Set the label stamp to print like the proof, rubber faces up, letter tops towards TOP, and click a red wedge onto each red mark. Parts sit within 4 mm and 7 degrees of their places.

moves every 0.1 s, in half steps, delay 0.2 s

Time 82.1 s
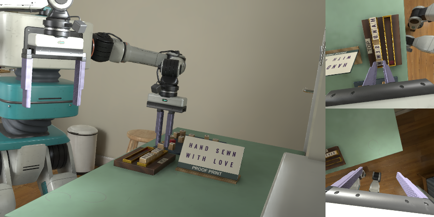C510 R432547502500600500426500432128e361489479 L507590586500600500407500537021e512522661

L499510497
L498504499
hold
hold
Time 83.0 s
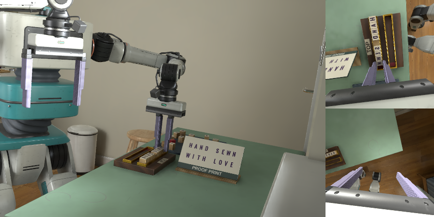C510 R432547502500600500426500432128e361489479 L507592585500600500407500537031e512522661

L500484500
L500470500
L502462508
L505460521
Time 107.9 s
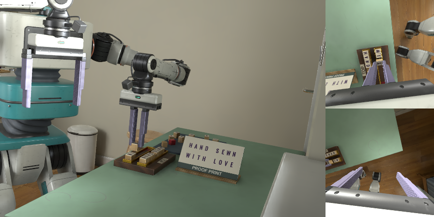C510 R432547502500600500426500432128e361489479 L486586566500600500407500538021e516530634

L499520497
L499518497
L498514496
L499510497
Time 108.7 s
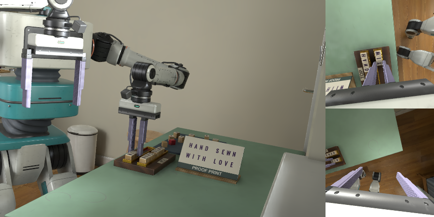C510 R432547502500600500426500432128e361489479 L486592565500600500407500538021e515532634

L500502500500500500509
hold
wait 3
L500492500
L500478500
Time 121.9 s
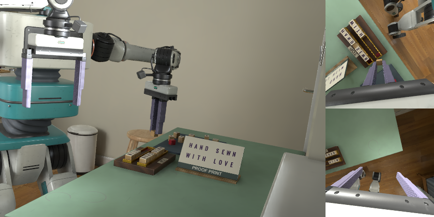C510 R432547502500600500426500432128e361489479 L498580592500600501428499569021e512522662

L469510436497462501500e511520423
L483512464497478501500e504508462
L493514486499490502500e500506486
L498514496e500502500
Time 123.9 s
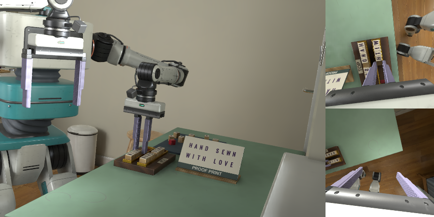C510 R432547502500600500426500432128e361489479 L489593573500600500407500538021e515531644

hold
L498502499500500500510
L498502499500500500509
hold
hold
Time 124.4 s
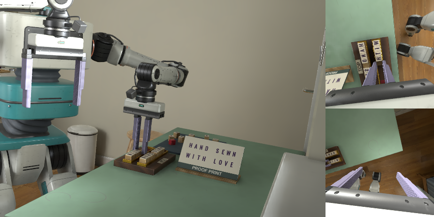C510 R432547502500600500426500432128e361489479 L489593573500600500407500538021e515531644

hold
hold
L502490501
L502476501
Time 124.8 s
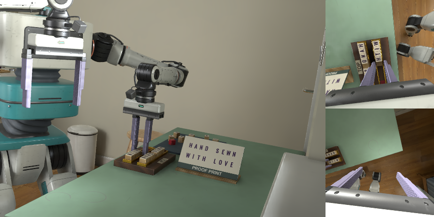C510 R432547502500600500426500432128e361489479 L489593573500600500407500538030e515531643

L502464504500502500500
L503456509500504500500
L513462531500512500500
L525480560500524500500
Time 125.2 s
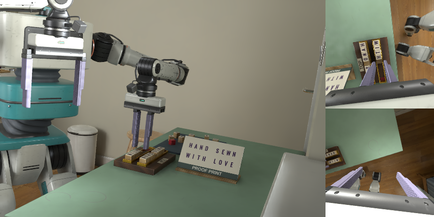C510 R432547502500600500426500432128e361489479 L489587574500600500408500539030e515529644

L537494588500534500500
L544500607500540500500
L548500614500544500500
L549500617502546501500
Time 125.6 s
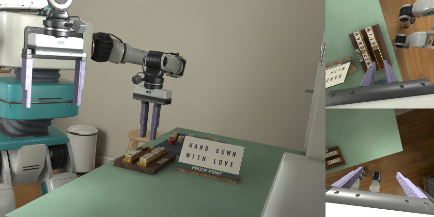C510 R432547502500600500427500432128e361489479 L497583592500600499420501560030e510521666

L551500618503546499500
L551500618501546498500
L551502618501546498500e410444577
L552504617503546499500
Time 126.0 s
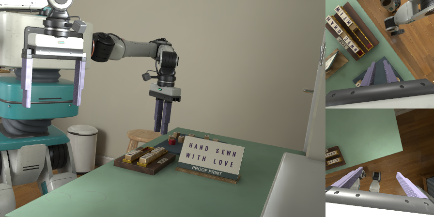C510 R432547502500600500426500432128e361489479 L508583618500600499445501584030e493506692

L545506602502542501500
L534512583502534501500
L522514553501522498500
L512516525501512498500
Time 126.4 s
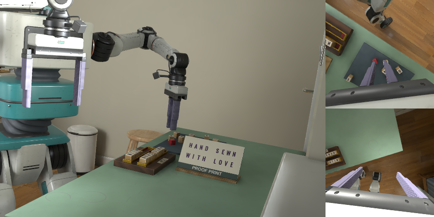C510 R432547502500600500426500432128e361489479 L518585640500600499473500596030e478498701

L505516511
L502516501
L500514500
L500508500
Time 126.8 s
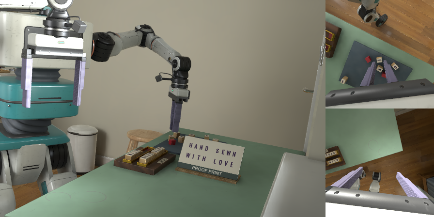C510 R432547502500600500426500432128e361489479 L519588644500600500478500598030e477497701

L500504500
hold
hold
hold
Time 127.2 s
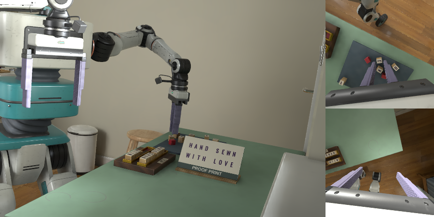C510 R432547502500600500426500432128e361489479 L519590644500600500478500597030e477497701

L499510497
L499518497500498500500
L498524499
L500524500
L500514500
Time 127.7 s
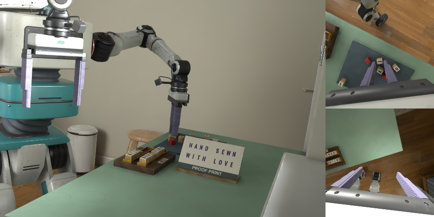C510 R432547502500600500427500432128e361489479 L519592644500600500477500597030e479498701

L500504500
hold
L500500500500500500470
hold
L500502500
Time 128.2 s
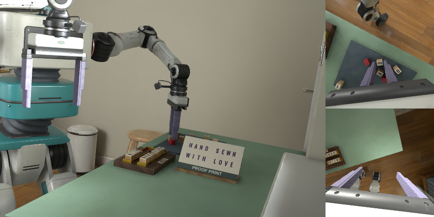C510 R432547502500600500427500432128e361489479 L519595644500600500477500597030e479498700

hold
hold
hold
L500490500
L500476500
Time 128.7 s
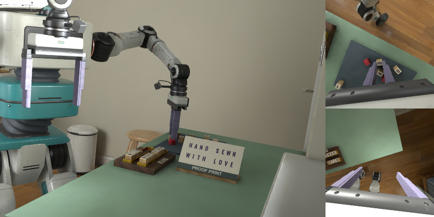C510 R432547502500600500426500432128e361489479 L519595644500600500477500597021e479498700

L498458499
L496448495500498500500e486502507
L490448479500490500500
L481454456500482500500
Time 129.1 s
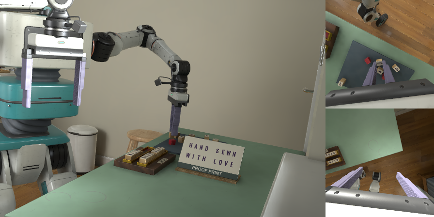C510 R432547502500600500426500432128e361489479 L519588643500600500477500597021e476497702

L469470424502470501500
L458486397499458502500
L452496386499452502500
L449500382500450500500
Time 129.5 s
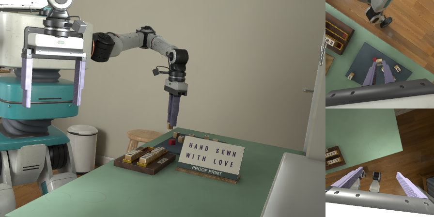C510 R432547502500600500426500432128e361489479 L513580631500600501459500591021e485502697

L449502379500448500500
L449502379497448501500
L449502379497450501500e573560373
L450504384498452499500
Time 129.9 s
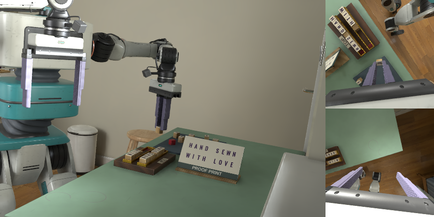C510 R432547502500600500426500432128e361489479 L502580605500600501428499570021e506517676

L458508404498460499500
L468512430499470502500
L484512460499482502500
L494512484498492499500
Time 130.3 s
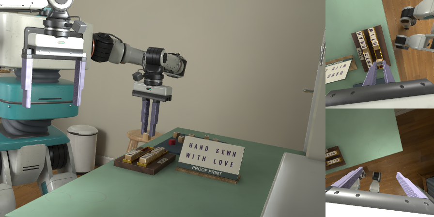C510 R432547502500600500426500432128e361489479 L492581582500600501410500543021e515526650

L498512496
L498512499
L500510500
L500506500
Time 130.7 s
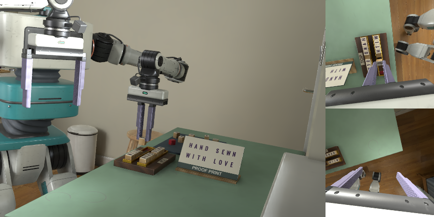C510 R432547502500600500427500432128e361489479 L491583578501600500407500538021e515528648

hold
hold
L502508501499500502500
L501516503
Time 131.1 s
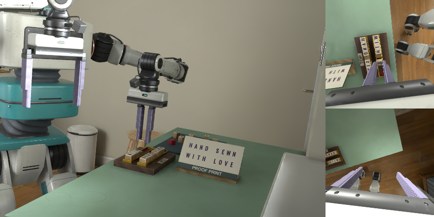C510 R432547502500600500426500432128e361489479 L491585578501600500407500538021e515528648

L499522502
L498522499
L499520497
L499518497
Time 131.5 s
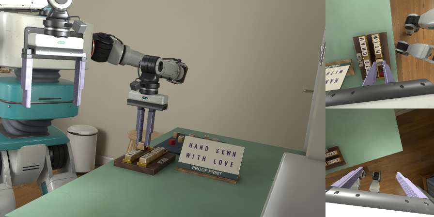C510 R432547502500600500426500432128e361489479 L491588578500600500407500538021e514529649

L499514497
L499508497
L499504497
hold
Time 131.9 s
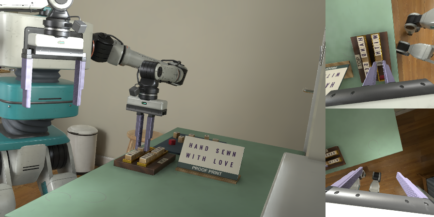C510 R432547502500600500426500432128e361489479 L491592578500600500407500538021e514531649

hold
L500502500500500500510
L500502500500500500509
hold
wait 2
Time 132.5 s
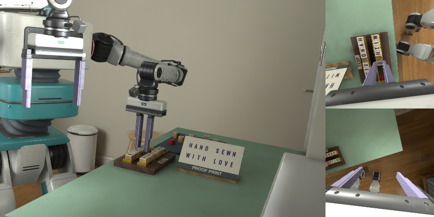C510 R432547502500600500426500432128e361489479 L491592578500600500407500538021e514531649

hold
L500492500
L500478500
L503464502500498500500
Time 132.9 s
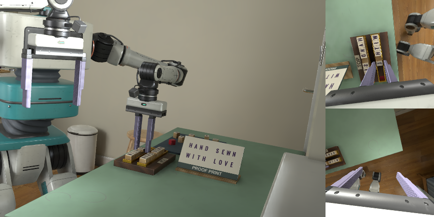C510 R432547502500600500426500432128e361489479 L490592578500600500407500538030e514531649

L506458509500496500500
L516466530500486500500
L531484557500474500500
L545496583502464501500
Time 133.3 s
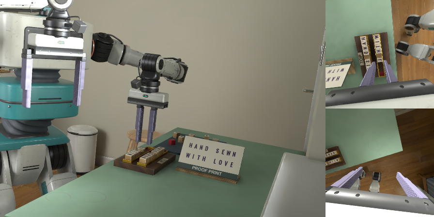C510 R432547502500600500426500432128e361489479 L492584581500600500405500533030e514527652

L552500602502456501500
L555500612500452500500
L554500616500452500500
L552500617500450500500
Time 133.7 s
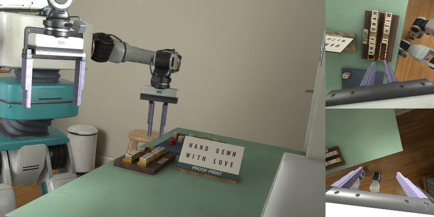C510 R432547502500600500427500432128e361489479 L504583602500600500400500501030e505517677

L548500619500450500500
L542500620503450499500e414438567
L538498622503450499500e415452554
L534500622500452500500
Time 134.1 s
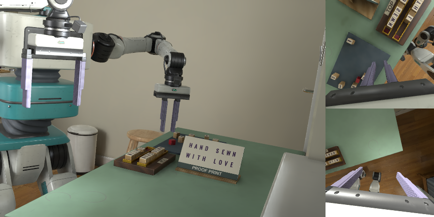C510 R432547502500600500426500432128e361489479 L514583628500600500407500464030e486501696

L531504622500452500500
L526508609503458499500
L519512587503466499500
L513514557501478498500
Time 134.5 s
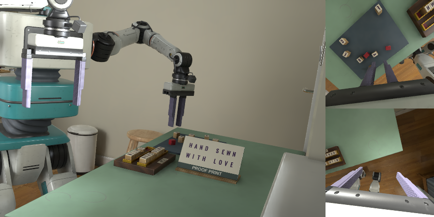C510 R432547502500600500426500432128e361489479 L521584654500600500426499433030e470492704

L505516528501490498500
L502516508e502508501
L502516501
L500512500
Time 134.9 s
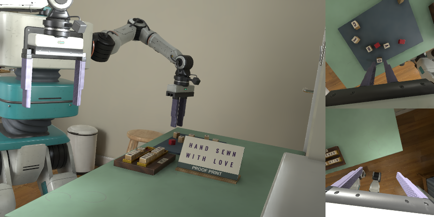C510 R432547502500600500426500432128e361489479 L523588662500600500433500426030e467492704

L500508500
L498506499
hold
hold
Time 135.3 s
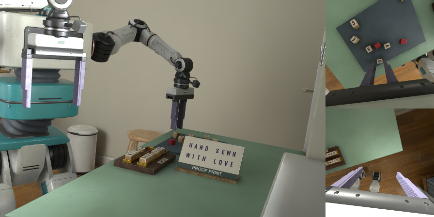C510 R432547502500600500426500432128e361489479 L523590662500600500433500426030e468492704

hold
L500508500
L500518500499500502500
L500524500
L500524500
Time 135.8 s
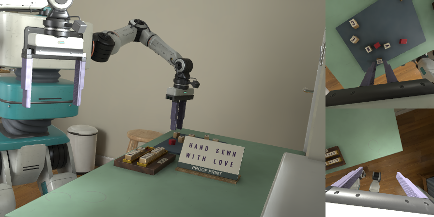C510 R432547502500600500426500432128e361489479 L523591662500600500433500426030e469493704

L500514500
L500504500
hold
L500500500500500500470
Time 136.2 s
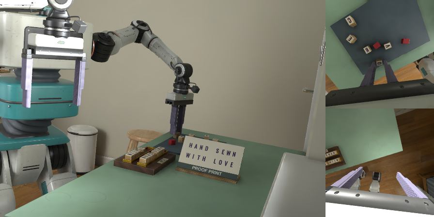C510 R432547502500600500427500432128e361489479 L522595662499600500433499426030e470493704

hold
L500502500
hold
hold
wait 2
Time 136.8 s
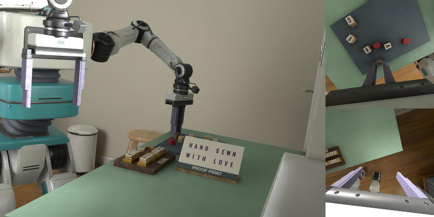C510 R432547502500600500426500432128e361489479 L522595662499600500433499426021e470493704

hold
L500488500
L500474500
L500458500
L499448494500502500500
L495448475500510500500e493502503
